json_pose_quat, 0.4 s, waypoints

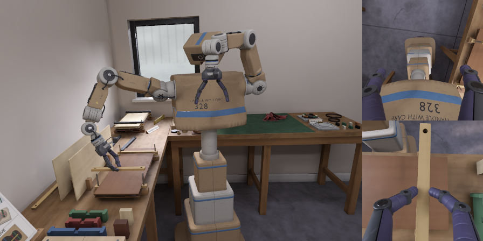R 251 -526 152, 7 47 -88, 98 -17 -2, 16, tips 0 -15 146, 0 18 146. L 280 -51 466, 0 0 -100, 0 -100 0, 126, tips 0 75 146, 0 -74 147. Base. Camera 1305 -304 688, -95 10 -29, 11 99 -5
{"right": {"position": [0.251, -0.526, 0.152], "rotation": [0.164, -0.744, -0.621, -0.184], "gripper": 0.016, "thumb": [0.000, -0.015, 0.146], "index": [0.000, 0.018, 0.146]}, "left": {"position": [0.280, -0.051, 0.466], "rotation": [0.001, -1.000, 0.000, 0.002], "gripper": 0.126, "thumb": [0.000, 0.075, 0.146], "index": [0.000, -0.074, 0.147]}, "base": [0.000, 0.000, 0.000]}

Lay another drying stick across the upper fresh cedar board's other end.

{"right": {"position": [0.249, -0.524, 0.120], "rotation": [0.159, -0.739, -0.628, -0.185], "gripper": 0.001, "thumb": [0.000, -0.004, 0.141], "index": [0.000, 0.000, 0.139]}, "left": {"rotation": [0.001, -1.000, 0.000, 0.001]}}
